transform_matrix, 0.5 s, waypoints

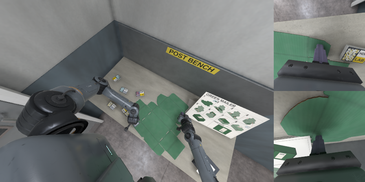R 619 -121 32, 62 31 -72, -45 89 0, 0. L 230 120 15, 0 -1 -100, 1 100 -1, 0. Base. Camera 199 45 906, 26 30 -92, 76 -65 0
right matrix: -0.639 -0.453 0.622 0.619 -0.326 0.892 0.315 -0.121 -0.697 -0.001 -0.717 0.032; gripper: 0.000
left matrix: -1.000 0.012 0.005 0.230 0.012 1.000 -0.009 0.120 -0.005 -0.009 -1.000 0.015; gripper: 0.000
base: 0.000 0.000 0.000

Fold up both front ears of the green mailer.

right matrix: -0.640 -0.453 0.621 0.638 -0.326 0.891 0.315 -0.133 -0.696 -0.001 -0.718 0.028; gripper: 0.001
left matrix: -1.000 0.013 0.001 0.226 0.013 1.000 -0.004 0.122 -0.001 -0.004 -1.000 0.008; gripper: 0.001
